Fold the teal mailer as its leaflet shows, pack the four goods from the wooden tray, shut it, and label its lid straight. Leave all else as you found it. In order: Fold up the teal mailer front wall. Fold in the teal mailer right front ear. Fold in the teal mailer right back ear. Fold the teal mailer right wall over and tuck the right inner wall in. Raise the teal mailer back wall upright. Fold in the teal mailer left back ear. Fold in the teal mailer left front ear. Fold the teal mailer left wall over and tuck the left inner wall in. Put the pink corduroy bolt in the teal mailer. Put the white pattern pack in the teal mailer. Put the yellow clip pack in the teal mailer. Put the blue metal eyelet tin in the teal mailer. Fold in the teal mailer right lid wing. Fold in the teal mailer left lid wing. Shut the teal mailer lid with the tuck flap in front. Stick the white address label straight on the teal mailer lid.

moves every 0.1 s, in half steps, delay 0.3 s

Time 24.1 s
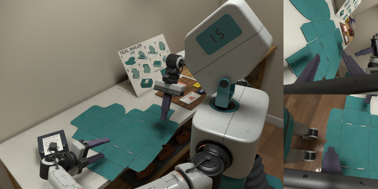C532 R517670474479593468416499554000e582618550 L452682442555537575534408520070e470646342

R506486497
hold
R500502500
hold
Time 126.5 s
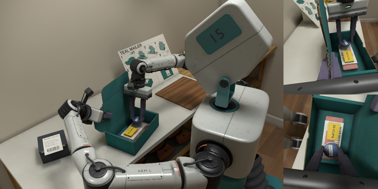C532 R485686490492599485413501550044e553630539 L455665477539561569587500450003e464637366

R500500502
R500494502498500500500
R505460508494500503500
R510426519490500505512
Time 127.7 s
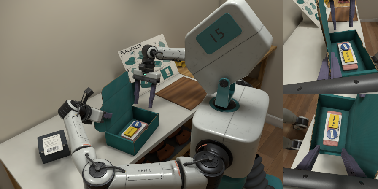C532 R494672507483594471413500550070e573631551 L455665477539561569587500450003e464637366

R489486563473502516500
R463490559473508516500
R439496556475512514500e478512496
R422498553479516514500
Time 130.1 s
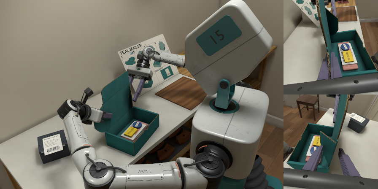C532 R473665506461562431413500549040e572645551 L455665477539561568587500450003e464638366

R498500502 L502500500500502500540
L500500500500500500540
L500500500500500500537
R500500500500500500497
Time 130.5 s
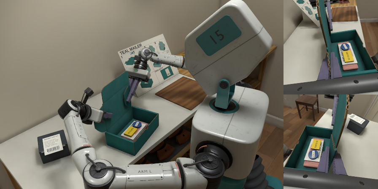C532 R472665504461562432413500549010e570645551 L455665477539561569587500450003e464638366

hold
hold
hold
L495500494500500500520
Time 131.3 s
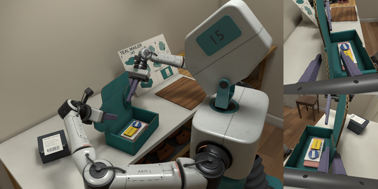C532 R472665505461562432413500549010e570645551 L455665476539561568587500450070e464638366

L447500424498496500500
L443500443498490500500
L432500482500480500500
L429500520500472500500e496490518
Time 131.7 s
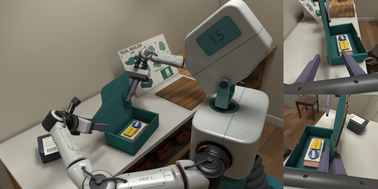C532 R472665505461562432413500550010e570645551 L445665459539561569587500450070e465640356

Re502494500 L460500552500476500500e492488527
L499500562e496492522
L541500535500506502500e498498504
L568500498500520502500
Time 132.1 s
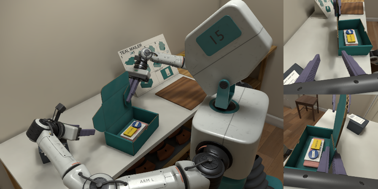C532 R472665505461562432413500550009e570645551 L430665454530561573593500463070e466639356

L580500493500526500500
L581500511500524498500
L573500534500516498500
L559500553500506500460
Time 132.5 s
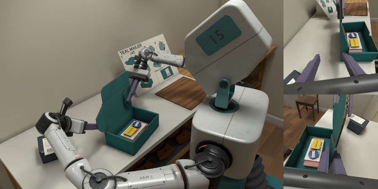C532 R472665504461562431413500549010e571644551 L437665461530561573592501461070e465639357

L547500574500502500460
L533498583500500498460
L517500557e495490541
L502500520502498500460
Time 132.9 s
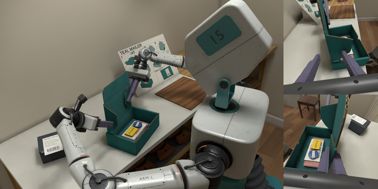C532 R472665504462562431412500548010e570644551 L452666467539562569587501450070e465639358

L496500500502498502472
R500500498500500500540
R500500500500500500540
R498500500500500500540
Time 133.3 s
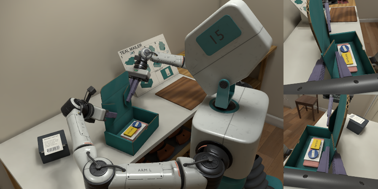C532 R472665505461562432413500550009e571644551 L457665479540561568586500450030e464638367

hold
R500500500
L500500500500500500497
R503500508500500500521
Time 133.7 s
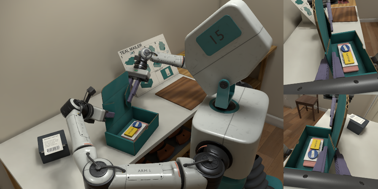C532 R472665505461562432413500549033e570644551 L457665479539561569587500450010e464638367

R521496536
R540490567
R545480582
R539466577500500500475
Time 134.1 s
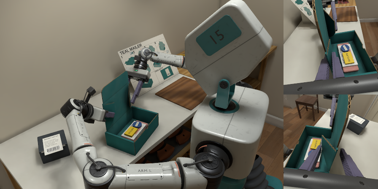C532 R472665505461562432413500549070e571644551 L457665479539561568586500450009e464638367

R520438544503500506500
R501418514507500509500
R490410501509500511500
R482410504507500513500
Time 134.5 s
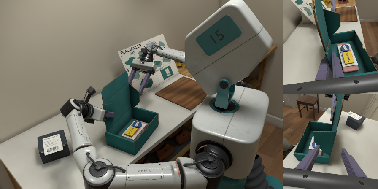C532 R481660521460561432413500550071e577643553 L457665479539561569587501450009e464638367

R465418513507500513500
R447430519507500513500
R437448493505500510500
R435464464
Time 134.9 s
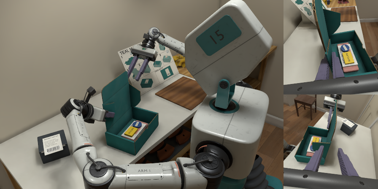C532 R479641524455561435414489550046e574635552 L457665479539561569587501450009e464638367

R440482439
R449494424e472488476
R455500418
R457500415
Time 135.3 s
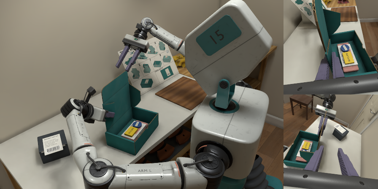C532 R467629522451560437414482548046e561626543 L457665479539561569587501450009e464638367

R455502418
R461500417498500498500
R493502420495500492500
R528508427493500487500
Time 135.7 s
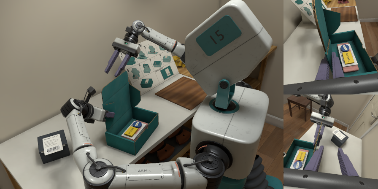C532 R456628504451561437415482549046e554624537 L457665479539561569587501450009e464638367

R548522448491500487500
R551538461491500489500
R542558472493498487500
R526568480493498487500
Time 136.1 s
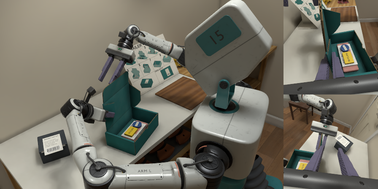C532 R454629487455562436414488549045e551623534 L457665478539561568586501450009e464638367

R509566489
R501558494
R500538500
R498518504 L500498502
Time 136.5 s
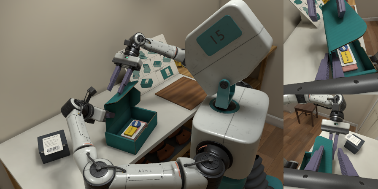C532 R463639481460561432413499550045e556630541 L457666478539562568586501449010e464638366

hold
hold
L502498502500498498540
R498506504502500500500 L502498502500498498540
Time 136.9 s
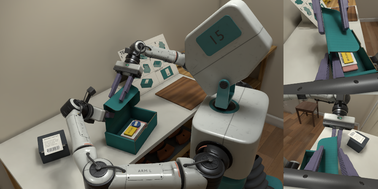C532 R463646480461561431413500550046e557634542 L457666478539561568586501450009e464638367

L500498502500500500540
L500500500500500500535
hold
hold
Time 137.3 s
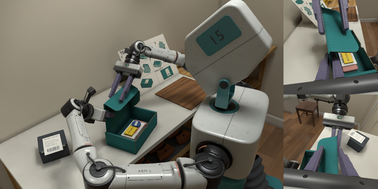C532 R463646480461561431413500550046e557634542 L457665479539561569587500450015e464638367

L498502500500500500520
L488498477500496500500
L473494440500490500500
R500506502502496502500 L459484419500490500500
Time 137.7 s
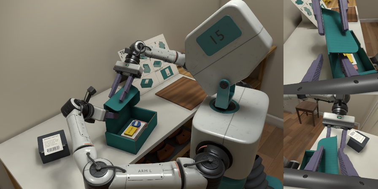C532 R463646480461561431413500550046e557634542 L457665479539561569587500450050e464638367

R506508501504490504500 L455474418500494500460
R512510499505490506500 L453500450498506500460
R518514494505494508500 L451548496498520500460
R519516492505498510500e530504519 L471578539500524498500
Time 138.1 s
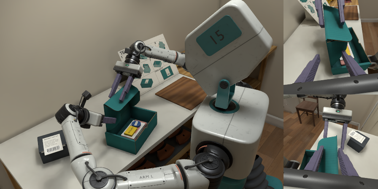C532 R463646480461561431413500549046e557634542 L452663468535561571589501455070e465638357

R521518492507500509500 L497582560500520500461
R523518492507500509500 L518574571500518502500
R523520492507500509500 L529568576498516500500
R523524492507500509500 L535562577498516500500
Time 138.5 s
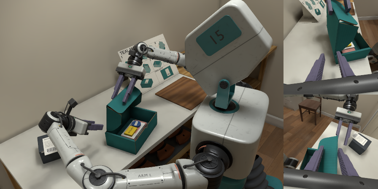C532 R467648478461561431411493544046e560635545 L443671465543561567584500446030e464642365

R523526492507500509500 L541556577500518502500
R521526492507500509500 L537540557500514502500
R521528492507498509500 L528520524
R523534492507498511500 L514504501
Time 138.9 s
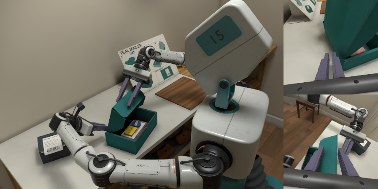C532 R472651476456560434412484544046e567637548 L448686481552561560576500435010e464648385

R525540490509500513500 L504500498e497496488
R523544492509500515500 Le498490498
R521546492509500515500
R514536497507500509500
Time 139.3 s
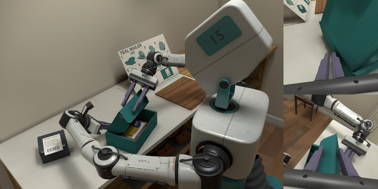C532 R478656473451559436413474543047e573640552 L455691488555562557571501430010e465651392

hold
hold
hold
R502518504504502504500 L504500500
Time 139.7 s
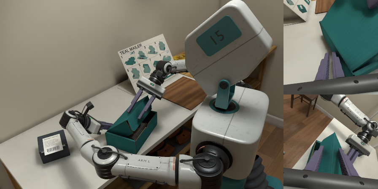C532 R482663471444556439417463541046e580643554 L455691488555562557572501430010e465649391

R508528501505502508500 L504500502
R508530503505500506500
R504528504
R504526504
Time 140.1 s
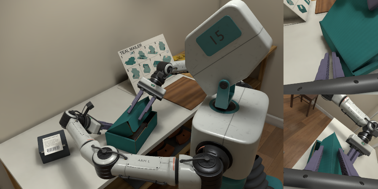C532 R483665470443556440418461541047e581644554 L455691488555562557572501430010e465649391

R502522504500502498510
R502518504495502486500
R500516504490502475500
R500518504487500469500e480498496
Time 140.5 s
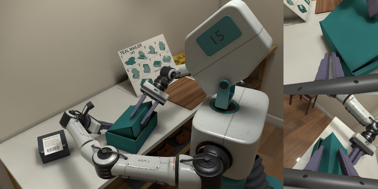C532 R485669470442555440419458540047e583646555 L455691488555562557572501430010e465649391

R504520500487500467500
R502520500485500467500
R502522500485500467500
R500520502487500469500
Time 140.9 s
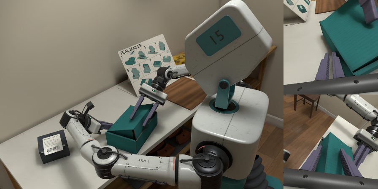C532 R486672470450559436414474543057e581646554 L455691488555562556572500430010e465649391

R500520500488500475500
R500522500490500483500
R500520502495500488500 L498496498
R500512500 L481476486500496500500
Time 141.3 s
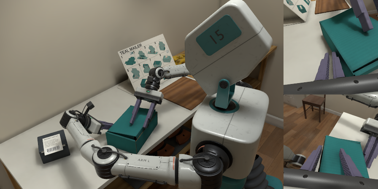C532 R486676470465562429410500545057e575648553 L455691488555562556571500430010e465649391

R500504502502500498514 L463450469500492500500
R501468506504500498500 L460438453500488500500
R501432516506500499500 L467434443500486500540
R508428541506500501500 L476438434500486500540
